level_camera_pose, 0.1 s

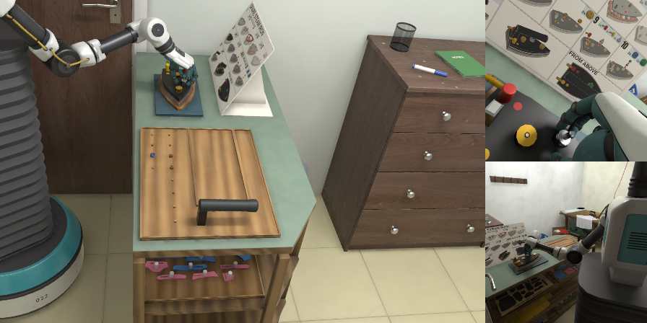R -98 909 1599, 0 100 1, 99 -1 12, 26, tips 16 29 124, 26 70 126, 7 70 126, -10 40 66, -22 39 59. Base. Camera 979, 8 61 79, 99 -13 0
R475727650500600501599499512026t500500500i500500500m500500500r500500500l500500500 B500500500

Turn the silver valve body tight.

R479727646500600500599500511021t499500500i498495500m499494498r500500499l500500499 B500500499
